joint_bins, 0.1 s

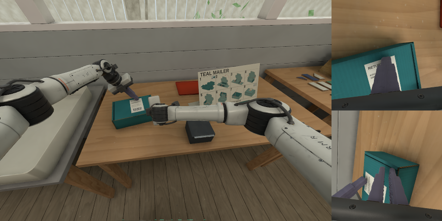R joints 75 8 -99 85 -156 61 -8, 611 78 895, 75 24 -62, -60 -18 -78, 11. L joints 83 22 -93 36 -69 62 -157, 700 187 896, 26 -38 -89, 20 -88 44, 0. Torso joints 378. Base. Head 0 46. Camera 148 0 1349, 70 0 -72, 0 -100 0

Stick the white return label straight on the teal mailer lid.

127 128 128 127 127 127 128 24 128 133 127 139 126 125 134 0 128 128 128 128 128 128
